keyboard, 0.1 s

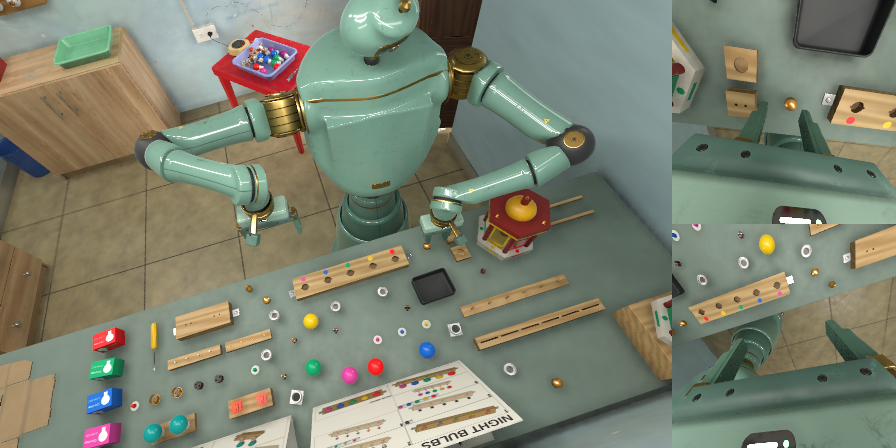R -237 733 412, 0 100 1, -98 0 -19, 110. L 199 963 494, 0 100 0, -98 0 -19, 44. Base. Camera 1042, -10 86 50, 99 11 0

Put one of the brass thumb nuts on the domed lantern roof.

B -6 -5 -0.1
